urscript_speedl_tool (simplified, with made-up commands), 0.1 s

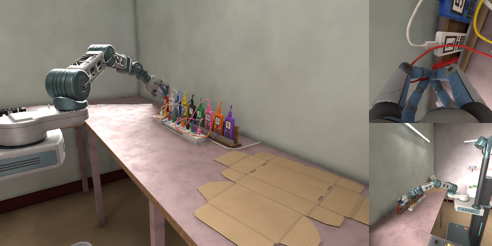R -121 276 1499, 59 62 52, -80 55 24, 4, tips 0 -14 154, 7 0 152, 0 9 153, -18 0 156. Base. Camera 416, 0 30 95, 100 -1 0

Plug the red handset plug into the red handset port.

speedl(in_tool([0.000, 0.000, 0.000, 0.00, 0.00, 0.00]), a=5)
rq_move(255)
set_thumb([0.000, 0.000, 0.000])
set_index([0.000, 0.000, 0.000])
set_middle([0.000, 0.000, 0.000])
set_ring([0.000, 0.000, 0.000])
set_base([0.000, 0.000, 0.00])
